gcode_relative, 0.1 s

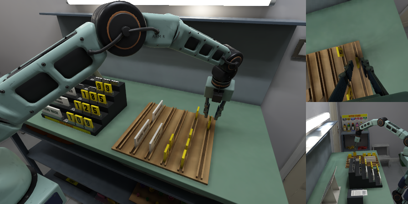R 605 -421 95, 27 0 -96, 0 -100 0, 30. Base. Camera -7 -391 505, 78 32 -53, 39 -92 1

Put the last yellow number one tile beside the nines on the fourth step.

G91 G1 X-0.1 Y-0.4 Z-8.3
